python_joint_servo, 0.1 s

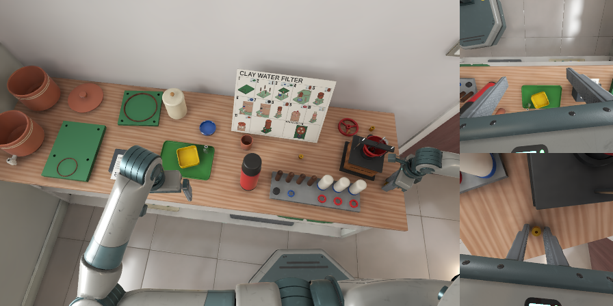R joints 76 54 -99 122 72 -77 15, 480 -268 712, 0 0 -100, 82 -57 0, 31. L joints -34 84 61 119 99 -115 27, 363 563 994, 0 0 -100, 0 100 0, 128. Torso joints 612. Base. Camera 140 375 1827, 40 0 -92, -1 -100 0
right.servo_j([1.331, 0.936, -1.733, 2.122, 1.256, -1.350, 0.266])
right.gripper.move(0.031)
left.servo_j([-0.598, 1.471, 1.057, 2.075, 1.728, -2.009, 0.465])
left.gripper.move(0.128)
torso.move(0.612)
base.move(0.000, 0.000, 0.000)

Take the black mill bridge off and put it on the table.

right.servo_j([1.348, 0.939, -1.723, 2.132, 1.277, -1.366, 0.267])
